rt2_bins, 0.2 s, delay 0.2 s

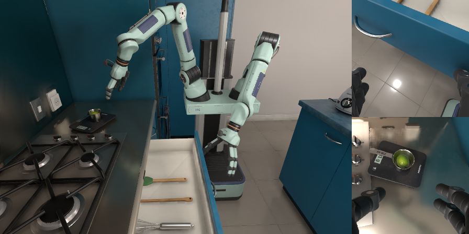R 374 -671 350, -20 -44 -88, -97 22 12, 89, tips 0 -57 177, 15 55 178, -15 55 178. L 628 -142 60, 29 -43 -85, -83 -56 0, 152, tips 0 91 177, 15 -91 178, -15 -91 178. Camera 1334 -355 681, -89 2 -46, 3 100 -2

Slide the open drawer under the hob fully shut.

0 128 128 128 128 128 128 105 128 128 128 128 128 128 128 128 128 128 92 128 120 124 123 0 128 128 128 128 128 128 128 128 128
